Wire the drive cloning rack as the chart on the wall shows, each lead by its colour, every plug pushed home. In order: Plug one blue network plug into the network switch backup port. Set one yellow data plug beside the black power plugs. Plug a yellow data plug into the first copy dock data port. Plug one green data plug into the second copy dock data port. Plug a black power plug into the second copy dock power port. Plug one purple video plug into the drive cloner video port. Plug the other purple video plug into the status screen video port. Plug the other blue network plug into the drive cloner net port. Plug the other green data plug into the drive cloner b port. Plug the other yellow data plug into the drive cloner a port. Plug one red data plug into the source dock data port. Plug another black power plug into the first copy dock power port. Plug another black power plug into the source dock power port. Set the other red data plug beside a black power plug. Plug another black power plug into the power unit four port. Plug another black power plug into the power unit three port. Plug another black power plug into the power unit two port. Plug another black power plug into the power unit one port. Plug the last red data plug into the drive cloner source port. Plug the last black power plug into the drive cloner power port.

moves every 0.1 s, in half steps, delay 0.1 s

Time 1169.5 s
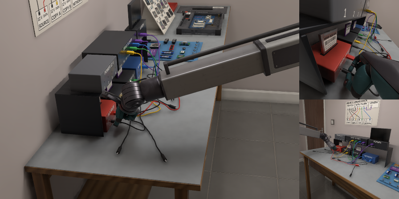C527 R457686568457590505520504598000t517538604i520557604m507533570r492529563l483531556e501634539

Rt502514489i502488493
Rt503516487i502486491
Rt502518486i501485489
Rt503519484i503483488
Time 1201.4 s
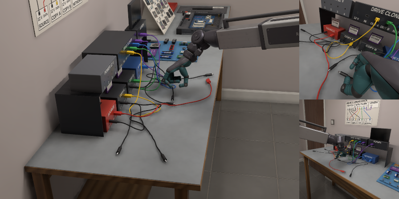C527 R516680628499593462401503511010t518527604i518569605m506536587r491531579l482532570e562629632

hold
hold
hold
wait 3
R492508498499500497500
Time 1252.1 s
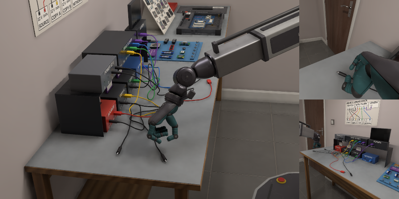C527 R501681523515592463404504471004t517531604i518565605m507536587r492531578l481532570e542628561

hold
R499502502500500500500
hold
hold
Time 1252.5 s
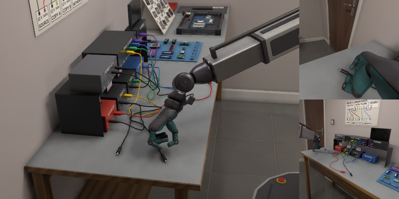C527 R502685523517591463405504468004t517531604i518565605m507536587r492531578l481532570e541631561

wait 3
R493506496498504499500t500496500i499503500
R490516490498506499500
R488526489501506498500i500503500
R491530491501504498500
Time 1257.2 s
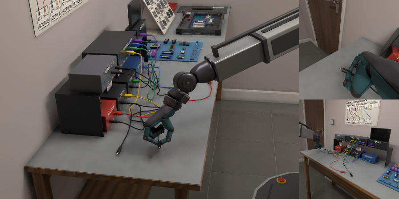C527 R496683525508591459401505490000t518537604i519557603m507532570r492528563l483531555e542630559

R479462539499538502500t501514489i502488492
R479462539501540503500t501516488i502486491
R479462539502540501500t502518486i503485489
R477462538500540500500t502519486
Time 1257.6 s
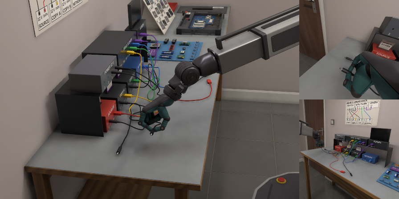C527 R491674533494591459402504522000t518537604i520556603m507532569r492528564l483531556e545623560

R479462539500540500500t502521484i503483488
R479462539501540503500
R479460539501540503500
R478462536500540500500
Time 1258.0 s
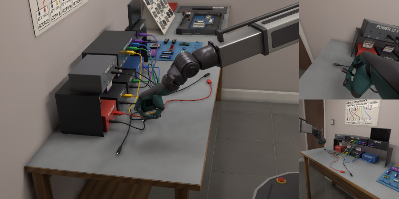C527 R486665541482590461413503548000t518538604i520556603m507532569r492528564l483531556e545616559

R478462536500540500500
R477462538502540501500
R479462539502540501500
R479462539502540501500
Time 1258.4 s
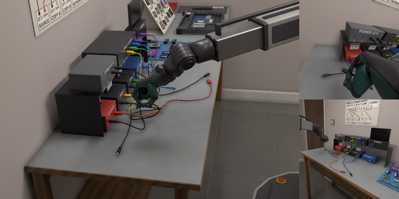C527 R482657549472590468430503571000t518538604i519556603m507532569r492528564l483531556e542610557

R480462537500540500500
R478462536500540500500
R477462538502540501500
R477462538502540501500
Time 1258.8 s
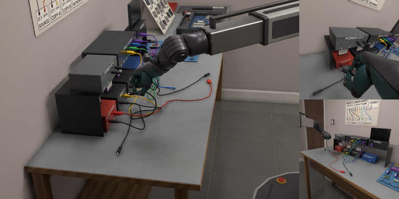C527 R477649557463590477453503588000t518538604i519556603m507532569r492528564l483531556e536603555

R479462539502540501500
R480462537500540500500
R478462536500540500500
R478462536500540500500
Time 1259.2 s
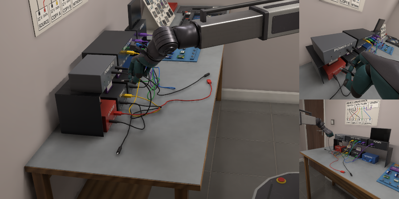C527 R473641565457590488480503598000t518538604i519556603m507532569r492528564l483531556e528596553

R477462538502540501500
R477466538502538501500
R474482536500536500500
R472502535500534500500t503519485i503485490
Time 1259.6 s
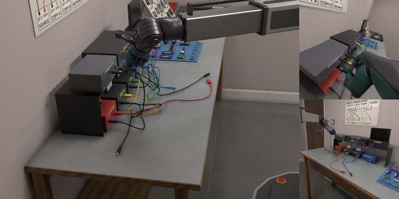C527 R468634572455589501508503600000t518538604i519556603m507532569r492528564l483531556e517590552

R475532525500522500500t502515489i502489494r500500498
R482554513t502511492i501493497
R487552507500502500500
R491538504t502512491i502492496r500501499
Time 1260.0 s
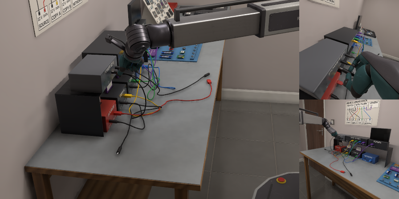C527 R463641577456589507521503598000t518538604i519557604m507532569r492528563l483531556e507595553

R495520504t501511492
Ri501492496
R499500502
Ri500492495
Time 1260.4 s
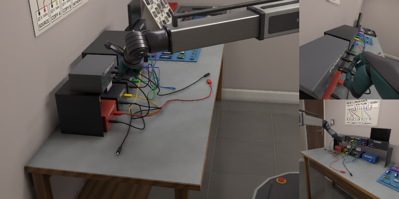C527 R462645577456589507522503598000t518538604i520557605m507532569r492529563l483531556e506599553

hold
hold
R501498503
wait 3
R496498503
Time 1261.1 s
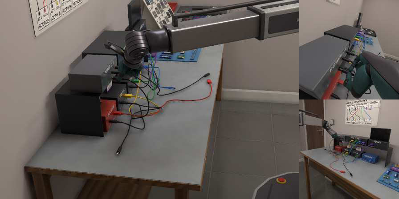C527 R462645577456589507522503598000t517538604i519557605m507532569r492529563l483531556e506599553

R494496503
R492496502
R492496502501498498500
R491498504
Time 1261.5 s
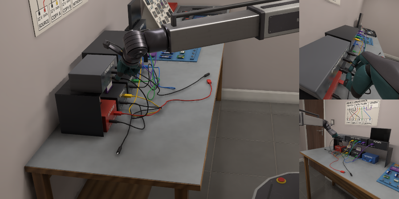C527 R461644577456589507521503598000t517538604i519557605m507532569r492529563l483531556e505599553

R491498504
R491500504
R491498504
Rt502511493i502490493
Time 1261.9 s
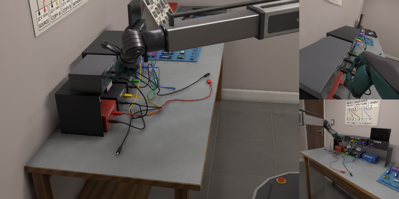C527 R460644577456590507521502598000t517538604i519558605m507532569r492529563l483531556e503599553

Rt503513492i503488492
Rt503515490i503486490
Rt504517489i504484489
Rt504518487i504483487
Rt504520486i504481485
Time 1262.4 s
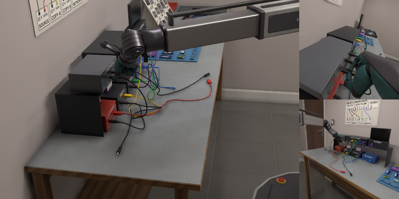C527 R459644577456590507521502598000t517538604i519558605m507532569r492529563l483531556e502599553

hold
hold
R494502503499500502500
R491502504500500504500
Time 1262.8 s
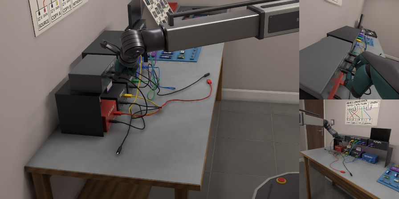C527 R459644577456590507521502598000t517538604i519558605m507532569r492529563l483531556e502599553

R489502503501500507500
R487502502501500507500
R486500504502500505500
R486496504
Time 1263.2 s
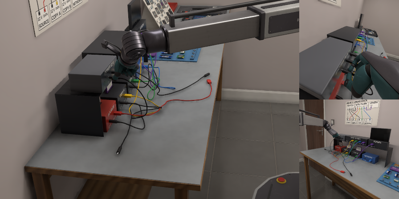C527 R458644577452587508521503598000t516538604i519558605m507532569r492529563l483531556e503600553

R486496504
R488500505
R490504506
R491506504
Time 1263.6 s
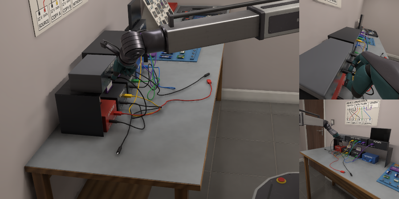C527 R457644578452587508521502598000t516538604i519558605m507532569r492529563l483531556e502600553

R489506503
R487504502
R487500502
R486498504
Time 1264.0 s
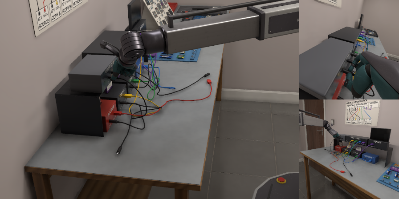C527 R457644578452587508521502598000t516538604i519557604m507532569r492529563l483531556e502600553

R486500506
R486502506
hold
R491504504
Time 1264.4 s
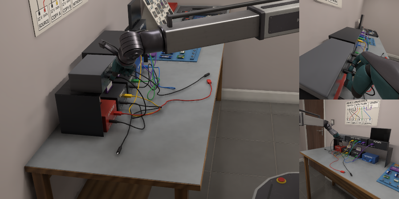C527 R456644578452587508521502598000t516538604i519557604m507532569r492529563l483531556e501600553

R498504504
R504504500t506520486i504482486
R506504501
hold
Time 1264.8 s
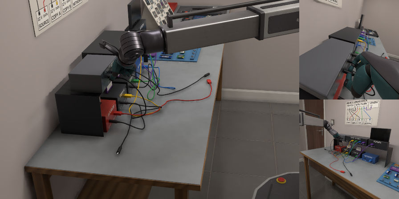C527 R456644578451587508521502598000t518538604i519557604m507532569r492529563l483531556e502600553

hold
hold
Rt502511493i502491494
Rt500500499i500501500r500500501l500500501
Rt500499500r499500500l499500500
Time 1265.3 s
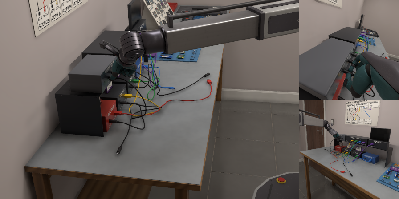C527 R456644578452587508521502598000t518538605i520557604m507532569r492529563l483531556e502600553

Rr500500499l500500499
Rt499499500i499501501r500500499l501500500
Rt500498501i500502501l501500500
Rt499494500i499506501m500500501r500500501l501500501
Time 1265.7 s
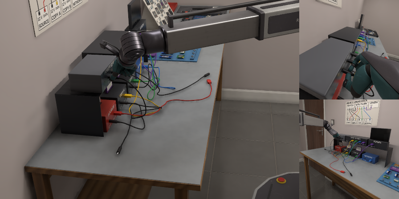C527 R457644578452587508521502598000t518536604i519558604m507532569r492529563l483531556e502600553

Rt499492500i499509501m500501508r499501505l499501505
Rt499495499i498507501m500501511r499500506l500500506
Rt500499499i499502500m500502511r500499507l500500510
R504494500m499503509r500501508l500500506
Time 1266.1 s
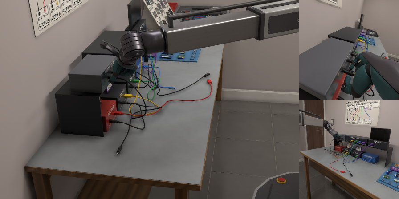C527 R457644578452587508521502598005t517529604i518566605m507533578r492529569l482531560e502600553

R513484498m500501503r500502506l500501508
R523474494t500501500m500501503r499502505l500501506
R536468492499500502500m500501503l500501502
R550470488r500501502l500501502
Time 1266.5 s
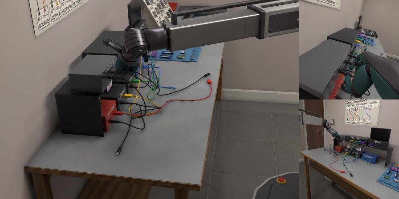C527 R460641576451587508521502598004t518530604i518565605m507534583r492531577l482532569e505597553

R559476487l500501502
R557484487497500501500m500501501l500500502
R547490493m500501501
R530494496498502499500
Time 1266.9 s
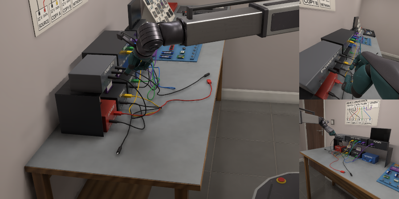C527 R471636574450587507521504598004t518531604i518565605m506535586r492532578l482532570e517593551

R513496498
R502500501
hold
hold
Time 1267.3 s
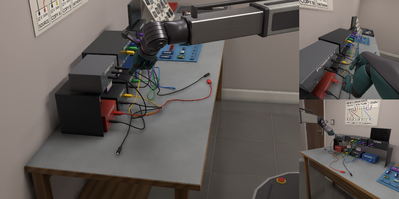C527 R475636573451587507522504598004t518531604i518565605m507536586r492532578l482532570e520592550

B500502500
B498510500
B496520500
B494531499
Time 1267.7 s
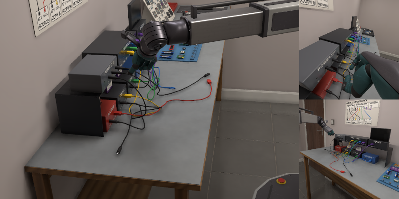C527 R474635571451587507522504598004t518531604i518565605m507536586r492532578l482532570e520592549

B492539499
B491545500
B490548500
B490548499
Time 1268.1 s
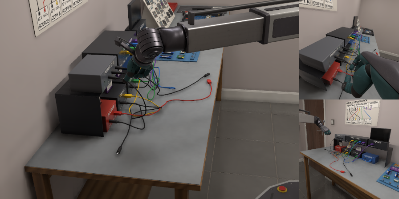C527 R470636554451587507522504598004t518531604i518565605m507536586r492532578l482532570e516592533

B491546499
B492541499
B493534500
B495524500
